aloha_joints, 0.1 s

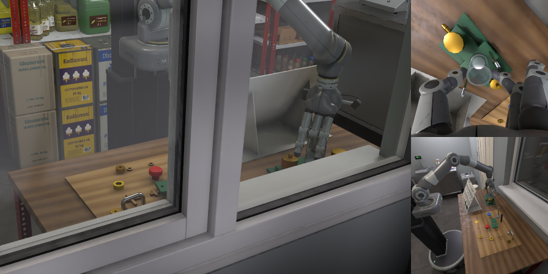R joints -17 55 -5 65 -15 70 52, 737 177 938, 0 0 -100, 52 -85 1, 48, tips 0 -38 176, 30 108 170, 0 34 178, -30 102 174. Torso joints 801. Base. Camera 1800 -945 1641, -75 51 -43, 54 84 6
[-0.300, 0.957, -0.079, 1.142, -0.269, 1.225, 0.906, 0.32, 0.000, -0.038, 0.176, 0.030, 0.108, 0.170, 0.000, 0.034, 0.178, -0.030, 0.102, 0.174, 0.801, 0.000, 0.000, 0.000]

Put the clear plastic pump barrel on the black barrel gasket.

[-0.301, 0.953, -0.079, 1.150, -0.268, 1.219, 0.908, 0.22, 0.000, -0.027, 0.174, 0.030, 0.108, 0.170, 0.000, 0.019, 0.174, -0.030, 0.108, 0.170, 0.801, 0.000, 0.000, 0.000]
